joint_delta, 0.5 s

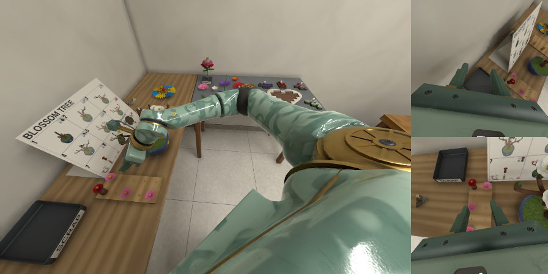R joints 80 33 -87 107 -135 55 6, 518 0 176, 35 58 -74, 86 -52 0, 47. L joints 62 77 -39 107 -123 70 -6, 570 406 338, 71 -19 -67, -25 -97 0, 50. Torso joints 298. Base. Head -40 48. Camera 142 -50 591, 51 -43 -75, -64 -77 0

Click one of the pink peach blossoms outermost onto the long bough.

R424411459391519416411500 L500500500500500499500500 B500500500
